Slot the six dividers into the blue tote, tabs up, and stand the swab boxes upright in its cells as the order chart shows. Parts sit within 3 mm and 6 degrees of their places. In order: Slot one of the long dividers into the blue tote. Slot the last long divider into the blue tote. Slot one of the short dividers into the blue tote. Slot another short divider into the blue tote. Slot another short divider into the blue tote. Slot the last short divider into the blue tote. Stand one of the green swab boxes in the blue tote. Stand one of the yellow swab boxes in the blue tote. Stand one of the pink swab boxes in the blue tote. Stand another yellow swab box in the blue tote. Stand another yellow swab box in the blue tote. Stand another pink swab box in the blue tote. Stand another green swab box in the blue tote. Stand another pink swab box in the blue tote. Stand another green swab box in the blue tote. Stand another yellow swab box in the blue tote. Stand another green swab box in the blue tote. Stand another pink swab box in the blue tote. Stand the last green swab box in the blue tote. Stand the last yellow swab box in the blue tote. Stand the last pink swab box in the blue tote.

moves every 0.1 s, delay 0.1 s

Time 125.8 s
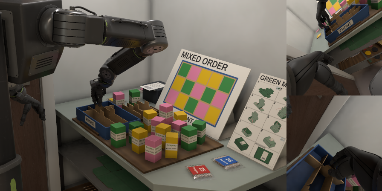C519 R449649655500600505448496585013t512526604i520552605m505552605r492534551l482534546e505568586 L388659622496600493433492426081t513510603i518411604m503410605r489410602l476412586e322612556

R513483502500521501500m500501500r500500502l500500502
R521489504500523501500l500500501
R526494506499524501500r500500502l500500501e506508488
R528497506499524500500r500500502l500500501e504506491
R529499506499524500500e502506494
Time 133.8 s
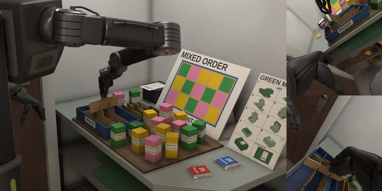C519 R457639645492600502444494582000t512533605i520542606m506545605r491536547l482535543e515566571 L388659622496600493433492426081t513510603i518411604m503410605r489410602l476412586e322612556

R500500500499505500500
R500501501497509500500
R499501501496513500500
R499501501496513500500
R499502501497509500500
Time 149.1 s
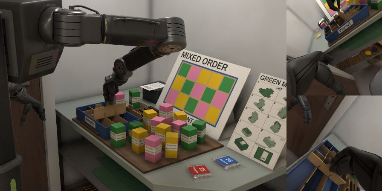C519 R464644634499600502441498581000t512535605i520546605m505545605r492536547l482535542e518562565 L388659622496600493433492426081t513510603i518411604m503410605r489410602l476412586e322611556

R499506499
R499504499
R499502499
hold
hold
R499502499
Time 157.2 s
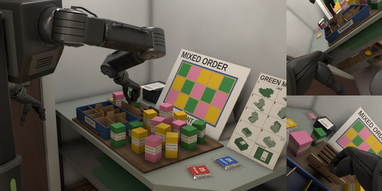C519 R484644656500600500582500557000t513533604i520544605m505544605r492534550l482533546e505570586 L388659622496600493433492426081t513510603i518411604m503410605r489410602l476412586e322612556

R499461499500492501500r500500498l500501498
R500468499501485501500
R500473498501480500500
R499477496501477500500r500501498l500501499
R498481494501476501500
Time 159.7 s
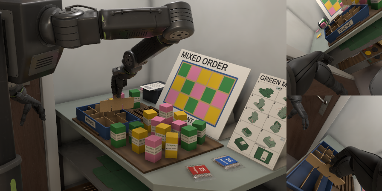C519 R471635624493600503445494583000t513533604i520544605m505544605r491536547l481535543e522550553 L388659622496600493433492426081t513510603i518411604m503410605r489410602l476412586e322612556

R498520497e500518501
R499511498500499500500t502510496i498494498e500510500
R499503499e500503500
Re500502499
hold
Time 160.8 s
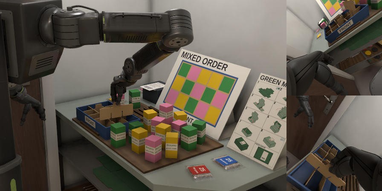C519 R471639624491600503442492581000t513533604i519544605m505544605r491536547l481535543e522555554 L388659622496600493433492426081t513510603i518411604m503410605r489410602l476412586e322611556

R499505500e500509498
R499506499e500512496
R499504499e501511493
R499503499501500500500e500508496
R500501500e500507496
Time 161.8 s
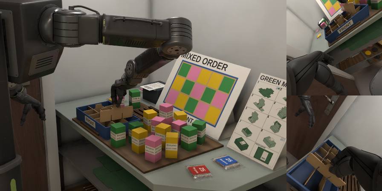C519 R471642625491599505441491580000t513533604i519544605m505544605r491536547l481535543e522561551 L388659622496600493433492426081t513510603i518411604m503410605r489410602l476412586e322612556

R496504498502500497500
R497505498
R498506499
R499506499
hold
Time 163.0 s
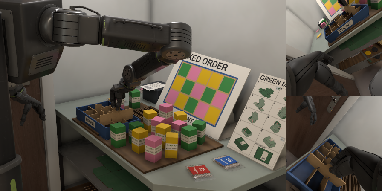C519 R470645624494600507440491580000t513533604i519544605m505544605r491536547l481535543e521564550 L388659622496600493433492426081t513510603i518411604m503410605r489410602l476412586e322612556

R499506499
R499506499t500510496
R499507499
R499508499
R499509500
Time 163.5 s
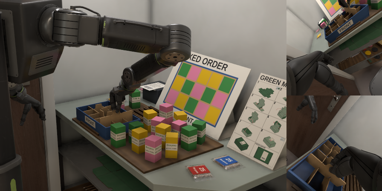C519 R470648624495600507440491580000t513533604i519544605m505544605r491536547l481535543e521566551 L388659622496600493433492426081t513510603i518411604m503410605r489410602l476412586e322612556

R499510500
R499512500
R499513499
R499509499
hold
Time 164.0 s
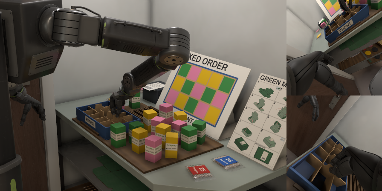C519 R470653624495600507440491580000t513533604i519544605m505544605r491536547l481535543e520569552 L388659622496600493433492426081t513510603i518411604m503410605r489410602l476412586e322612556

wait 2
Rt501505499i500497499m500497499
R500501500t501500500i500500501m500499500
Rt500499500i500501500m500501500
Rt500499500i500502500m500502500
Rt500498500i500504500m500503500
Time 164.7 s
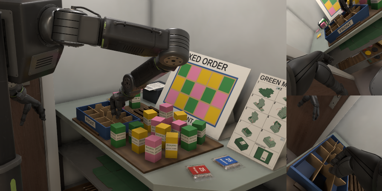C519 R470653624495600507440491580001t513531604i519544606m506545605r491536547l481535543e520569552 L388659622496600493433492426081t513510603i518411604m503410605r489410602l476412586e322612556

R499498500t500498500i500504499m500503500
R499488499500502500500t500490500i501514499m500510500r500499503l500499503
R502477498500506500500t500485500i500517498m500515500
R516473494499512500500t500482500i500518500m500519500r500498506l501498505
R532476489499519500500t500481500i500518500m500519500r500499503l500500503
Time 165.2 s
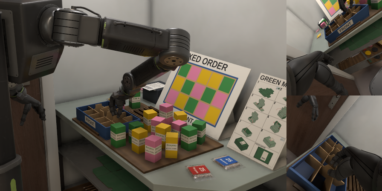C519 R472648624495600507445492583031t513517604i519561605m506561605r491534550l481534546e521568548 L388659622496600493433492426081t513510603i518411604m503410605r489410602l476412586e322612556

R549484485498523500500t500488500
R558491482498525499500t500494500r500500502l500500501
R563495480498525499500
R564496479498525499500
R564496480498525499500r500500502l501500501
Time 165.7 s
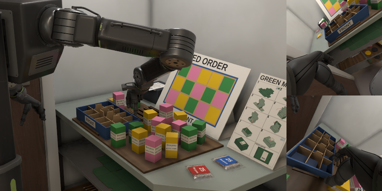C519 R492644617497600506473494596055t513505604i520573605m506573605r491534554l481534548e521565530 L388659622496600493433492426081t513510603i518411604m503410605r489410602l476412586e322612556

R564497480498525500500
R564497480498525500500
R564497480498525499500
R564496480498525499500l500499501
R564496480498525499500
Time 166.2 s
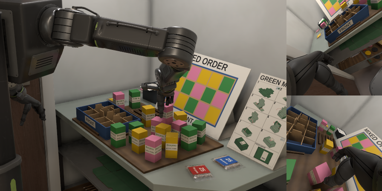C519 R522643608499600503512497599055t513505604i520573605m506573605r491534555l482533549e520562520 L388659622496600493433492426081t513510603i518411604m503410605r489410602l476412586e322612556

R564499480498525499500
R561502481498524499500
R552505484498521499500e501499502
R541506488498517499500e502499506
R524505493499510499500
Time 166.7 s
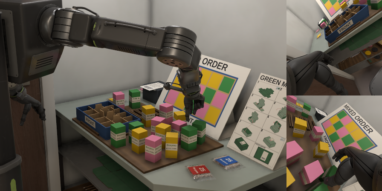C519 R546644601499600501543500590055t513505604i520573605m506573605r491534555l482533550e520561518 L389659622496600493433492426081t513510603i518411604m503410605r489410602l476412586e322612556

hold
R502500499
hold
hold
hold
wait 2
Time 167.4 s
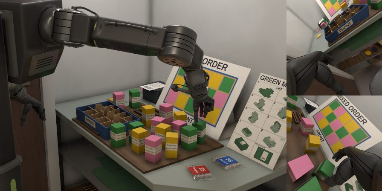C519 R549645600500600500547500588055t513505604i520573605m506573605r491534555l482533550e520561519 L388659622496600493433492426081t513510603i518411604m503410605r489410602l476412586e322612556

R498499500
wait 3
R498504502t500506500i500494500m500495500
R497508503500501500500
R497513503t500506500m500495500
R498513501t500505500i500495500m500495500
R499509500t500504500i500495500m500495500
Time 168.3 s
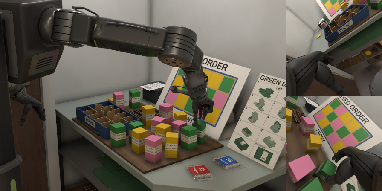C519 R549648601500600500548500588044t513511604i520567605m506568605r491534555l482533550e520562521 L388659622496600493433492426081t513510603i518411604m503410605r489410602l476412586e322612556

Rt500504500i500495500m500495500
R499501500t500499500i500501500m500495500
Rt500502500i500499500m500499500
R499498500t500507499i500498499m500499499r500500498l501500498
R499493500i500497500
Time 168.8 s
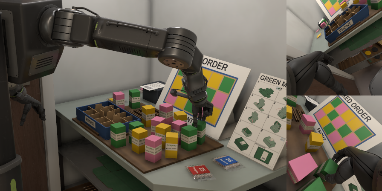C519 R549650601500600500548500588039t513512604i520564605m506564605r491534555l482533550e520563521 L388659622496600493433492426081t513510603i518411604m503410605r489410602l476412586e322612556

R499481500i500497500m499497499r500500497
R499466500l500500498
R498451500500498500500r500500498
R497441500500495500500r500500498l500500498
R491444502500488500500
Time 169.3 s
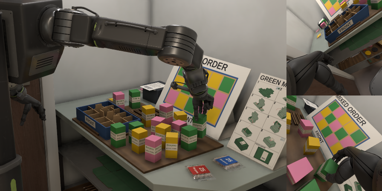C519 R549636601500600500546500589038t513514604i520564605m505564605r491533551l482533547e519558516 L388659622496600493433492426081t513510603i518411604m503410605r489410602l476412586e322612556

R482454506500482500500
R467471512500477500500
R454485518500475501500r500501499l500501499
R445495521500475501500
R442499522500475501500
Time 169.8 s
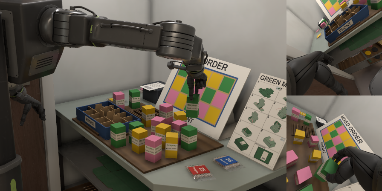C519 R536624606500600500518500598038t513514604i520564605m505564605r492534550l482534545e518556513 L388659622496600493433492426081t513510603i518411604m503410605r489410602l476412586e322612556

R441500522500475500500
R441501522500475500500e507500521
R441500522500475500500e506502525
R441500523500475501500e507501529
R441500522500475501500
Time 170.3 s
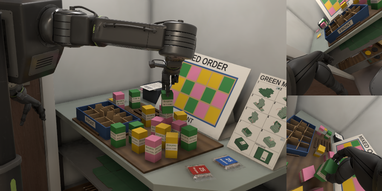C519 R514624614501600500485500599038t513514604i520564605m505564605r492534550l482534545e521557522 L388659622496600493433492426081t513510603i518411604m503410605r489410602l476412586e322611556

R441500522500475501500
R442500522500475500500
R443500521500476500500
R453505517500480500500
R466509512500485500500
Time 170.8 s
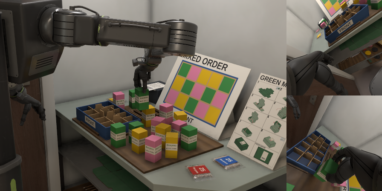C519 R490624624501600500452501588038t513514604i520564605m505564605r492534550l482534545e523560537 L388659622496600493433492426081t513510603i518411604m503410605r489410602l476412586e322612556

R480509507
hold
R496501500501499501500
R499500499
hold
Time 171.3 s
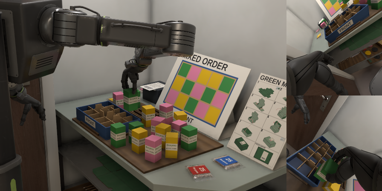C519 R484627626500600500443500582038t513514604i520564605m505564605r492534550l482534545e522561542 L388659622496600493433492426081t513510603i518411604m503410605r489410602l476412586e322612556

hold
hold
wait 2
R499499499i499496500m501497500r500501499
hold
hold
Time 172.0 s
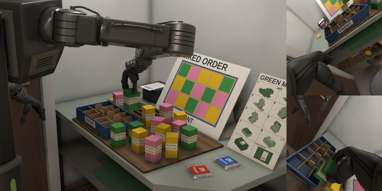C519 R484627626500600500443500582037t513514604i519564606m506564605r492535549l482534545e523561541 L388659622496600493433492426081t513510603i518411604m503410605r489410602l476412586e322612556

hold
R499510499
R498521499e499506506
R498533499e498510510
R498537500500501500500
R499539500
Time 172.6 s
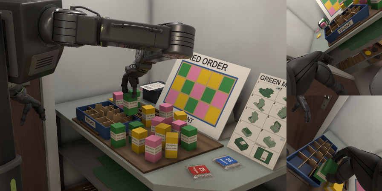C519 R484636626500600500443500582037t513514604i519563606m506564605r492535549l482534545e522564544 L388659622496600493433492426081t513510603i518411604m503410605r489410602l476412586e322612556

R499538499
R500531499
R499522499
R499512499
hold
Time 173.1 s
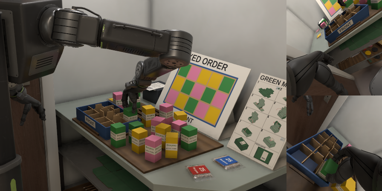C519 R484648626500600500444500583037t513514604i519563606m506564605r492535549l482534545e521569547 L388659622496600493433492426081t513510603i518411604m503410605r489410602l476412586e322612556

hold
R499500499500501499500
hold
hold
R499500500500500500500
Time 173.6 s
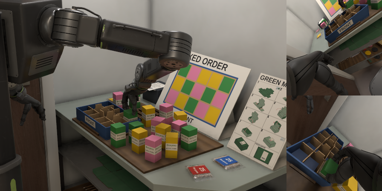C519 R484649626500600500444500583037t512514604i519563606m506564605r492535549l482534545e521570547 L388659622496600493433492426081t513510603i518411604m503410605r489410602l476412586e322612556

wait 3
Rt501503500i500498500m500499500
Rt500501500i500500501m500499500
Rt500499500i500501500m500501500
R499501499t500498500i500502500m500502500
Rt500498500i500503499m500503500
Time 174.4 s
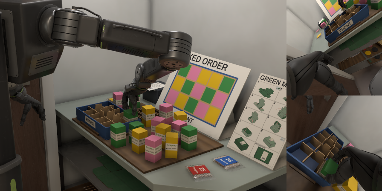C519 R484649626500600500444500583040t512512604i519565606m506565606r492535549l482534545e521570547 L388659622496600493433492426081t513510603i518411604m503410605r489410602l476412586e322612556

R499498499t500497500i500503500m500503500
R499489500500501500500t500493500i500508500m500508500r500500502l500500501
R501479498500503500500t500495500i500507500
R508475487500508500500l500500501
R518477473500513500500r500500502l500500501
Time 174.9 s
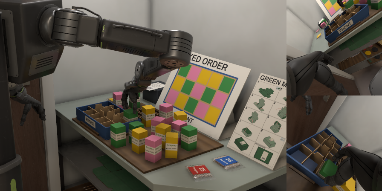C519 R485644625500600500447500585055t512506604i520573606m506573606r492535551l482534546e521568544 L388659622496600493433492426081t513510603i518411604m503410605r489410602l476412586e322612556

R527485460500517500500l500500501
R533493452500518500500m499500500l500500501
R536498448500518500500r500500502l500500501
R537501447500518500500l500500501
R537501447500518500500l500500501
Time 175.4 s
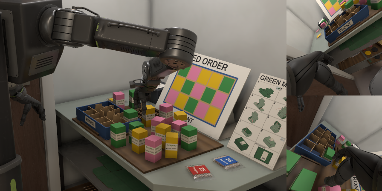C519 R498641606500600501470499595055t512506604i520573606m505574606r492535554l481534547e520562520 L388659622496600493433492426081t513510603i518411604m503410605r489410602l476412586e322612556

R536501447499518500500r500500501l501500501
R537501447499518500500r500499502l501499502
R536501447499518500500r500499501l500500501
R536503448500518500500l500500501
R534506450500518500500l500500501e480488466 Le500500499
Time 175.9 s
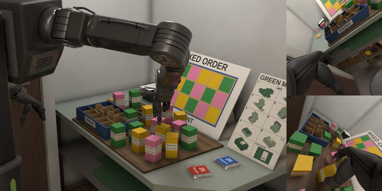C519 R513642584499600501495499600055t512506604i520573606m505574606r492534555l482533549e512555501 L388659622496600493433492426081t513510603i518411604m503410605r489410602l476412586e322612556

R529508458500515499500
R522508469499511499500
R512506482499506499500
R506503492
hold
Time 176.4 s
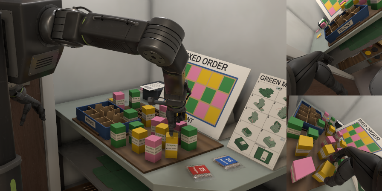C519 R522645572500600500511500599055t512506604i520573606m505574606r492534555l482533550e508552494 L388659622496600493433492426081t513510603i518411604m503410605r489410602l476412586e322612556

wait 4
R499499501
R498499502
hold
hold
hold
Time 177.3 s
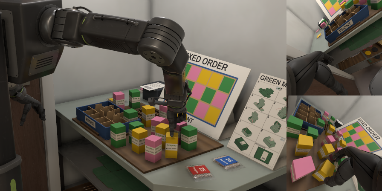C519 R522644572500600500511500599055t512506604i520573606m505574606r492534555l482533550e508553494 L388659622496600493433492426081t513510603i518411604m503410605r489410602l476412586e322612556

hold
R499504501t500506501i500497500m500495500
R499509502500501500500
R499514502t500505500i500497500m500495500
R499514501t500503500i500496500m500495500
R499510500t500503500m500495500
